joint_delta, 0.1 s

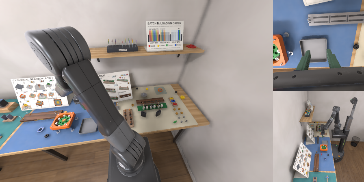R joints -48 32 94 1 53 45, 407 291 163, 0 1 -100, 5 -100 -1, 42. Torso joints 495. Base. Head -9 41. Camera -86 -11 723, 74 -11 -66, -15 -99 0

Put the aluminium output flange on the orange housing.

R547478536495491449500 B500500500
